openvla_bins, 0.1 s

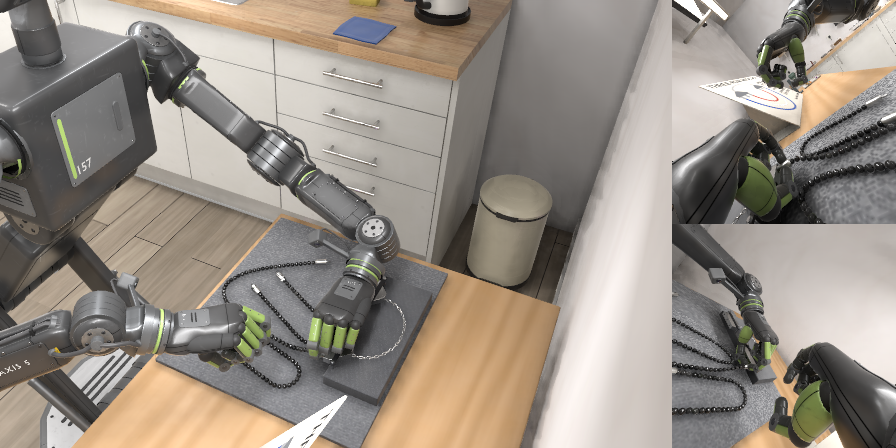R -120 191 911, 50 66 56, 83 -55 -10, 9, tips 17 29 106, 18 64 108, 6 43 74, -10 40 66, -21 39 60. L -25 215 1004, -24 96 15, 36 -6 93, 0, tips 20 -37 106, 19 -57 109, 7 -45 63, -10 -43 56, -22 -41 51. Base. Camera 830, 2 -77 -64

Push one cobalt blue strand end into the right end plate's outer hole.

128 128 128 128 128 128 26 128 128 128 128 128 128 128 128 128 128 128 128 128 128 128 128 128 128 128 128 128 13 128 130 128 127 126 128 128 128 128 128 128 128 128 128 128 128 128 128
